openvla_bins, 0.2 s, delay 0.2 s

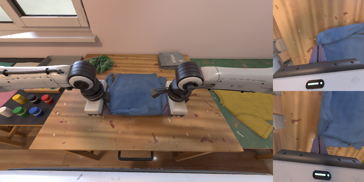R 141 103 482, 1 55 83, 1 -83 55, 4. L -143 101 484, 0 55 83, 1 -83 55, 4. Base. Camera 1305, 0 -63 -77

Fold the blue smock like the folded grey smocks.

128 139 126 121 128 128 10 128 139 126 122 128 128 11 128 128 128
